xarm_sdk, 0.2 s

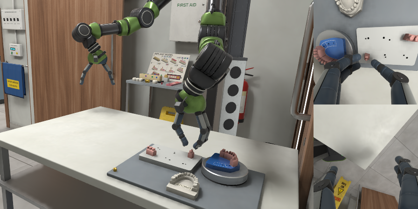R 566 43 148, 0 0 -100, 100 0 0, 126, tips 0 -75 146, 12 74 147, -12 74 147. L 296 637 72, -10 10 -99, 66 -73 -14, 22, tips 0 20 146, 12 -19 147, -12 -19 147. Base. Camera 552 1257 334, -22 -95 -23, -97 22 6
right.set_servo_cartesian([565.8, 43.3, 148.4, -179.9, 0.1, 90.0])
right.set_gripper_position(850)
right.move_thumb(0.0, -74.8, 145.6)
right.move_index(11.5, 73.6, 146.7)
right.move_middle(-11.5, 73.6, 146.7)
left.set_servo_cartesian([296.4, 636.6, 72.2, -172.0, 0.3, 42.2])
left.set_gripper_position(149)
left.move_thumb(0.0, 20.4, 145.8)
left.move_index(11.5, -18.7, 146.7)
left.move_middle(-11.5, -18.8, 146.7)
base.move(0.0, 0.0, 0.0)

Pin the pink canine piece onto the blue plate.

right.set_servo_cartesian([565.8, 43.7, 148.4, -179.9, 0.1, 90.0])
left.set_servo_cartesian([295.6, 637.3, 60.0, -172.0, 0.3, 42.2])
left.set_gripper_position(150)
left.move_thumb(0.0, 20.3, 145.9)
left.move_index(11.5, -18.4, 146.7)
left.move_middle(-11.5, -18.4, 146.7)
